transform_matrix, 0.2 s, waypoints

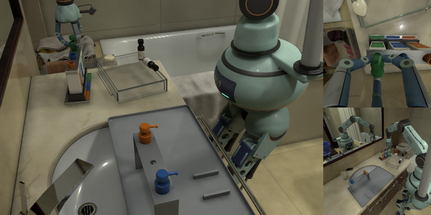R 549 -311 944, -1 0 -100, 65 76 -1, 26, tips 0 -20 146, 19 10 146, -18 10 146. Base. Camera 604 863 1413, -27 -78 -57, -94 33 -1
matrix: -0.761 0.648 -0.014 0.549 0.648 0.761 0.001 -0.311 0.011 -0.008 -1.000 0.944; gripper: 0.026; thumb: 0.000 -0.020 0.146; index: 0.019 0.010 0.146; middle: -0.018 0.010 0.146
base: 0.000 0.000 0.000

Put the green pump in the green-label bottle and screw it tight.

matrix: -0.957 0.291 -0.013 0.549 0.291 0.957 -0.005 -0.311 0.011 -0.008 -1.000 0.941; gripper: 0.011; thumb: 0.000 -0.008 0.141; index: 0.004 0.001 0.138; middle: -0.004 0.002 0.139
